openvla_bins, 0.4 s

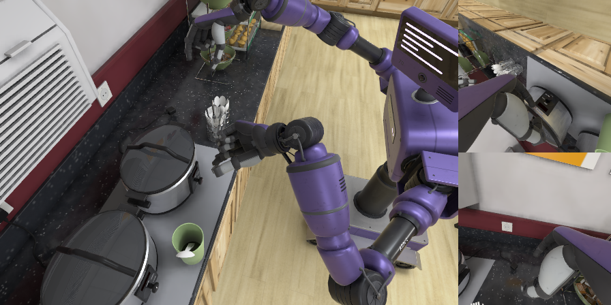R -121 -397 1148, -28 81 51, -85 -45 25, 60, tips 26 23 218, 26 141 219, 11 76 130, -17 71 115, -37 69 104. L -55 49 910, -89 43 13, 2 33 -94, 20, tips 29 -49 196, 29 -115 198, 11 -76 130, -17 -70 116, -37 -68 104. Camera 925, 1 -63 -78

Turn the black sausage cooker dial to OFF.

128 128 128 128 128 128 91 128 128 128 128 128 128 128 128 128 128 128 128 128 128 128 119 150 166 91 147 170 31 128 128 128 128 128 128 128 128 128 128 128 128 128 128 128
